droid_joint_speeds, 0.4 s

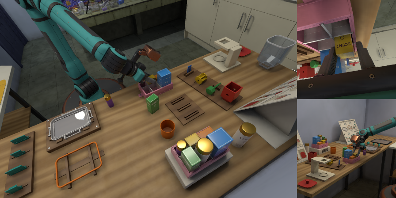R joints -25 -9 126 49 53 -91, 481 345 861, 1 67 -74, -100 1 0, 40. Camera 1004 114 1361, -61 24 -76, 46 88 -10

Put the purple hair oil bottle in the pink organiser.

[0.02, -0.04, -0.06, -0.06, 0.08, 0.09, 0.64]
